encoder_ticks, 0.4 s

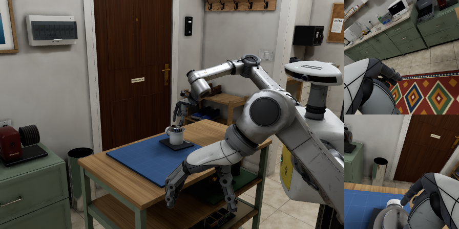R joints 113 83 -106 110 -108 74 -65, 607 -360 1004, 25 16 -95, 53 -85 0, 39, tips 12 13 134, 17 88 136, 7 47 70, -10 45 62. L joints -22 88 68 119 99 -97 24, 383 552 1156, 0 0 -100, -100 0 0, 104, tips 9 10 133, 25 -112 135, 7 -113 135, -11 -113 131. Torso joints 606. Camera 342 1088 1511, 19 -93 -30, -98 -20 2
3332,2988,838,3299,817,2895,1313,39,12,13,134,17,88,136,7,47,70,-10,45,62,1802,3051,2819,3403,3171,941,2325,104,9,10,133,25,-112,135,7,-113,135,-11,-113,131,606

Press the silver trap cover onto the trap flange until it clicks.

3436,3055,857,3392,884,2995,1304,61,9,-4,134,16,105,136,7,47,79,-10,44,71,1802,3052,2819,3403,3171,941,2325,104,9,10,133,25,-112,135,7,-113,135,-11,-113,131,606
